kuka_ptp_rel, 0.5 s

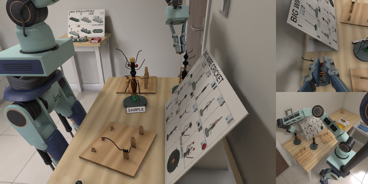R joints -3 57 41 74 115 -85 133, 607 118 233, 12 -54 -83, -98 -22 0, 11. Torso joints 427. Base. Camera 532 -727 489, -12 86 -49, 99 12 -5

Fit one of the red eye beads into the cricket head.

PTP_REL {A1 -1.88, A2 3.37, A3 -1.00, A4 -7.80, A5 -0.63, A6 -1.40, A7 -3.98}
GRIP(0.0)
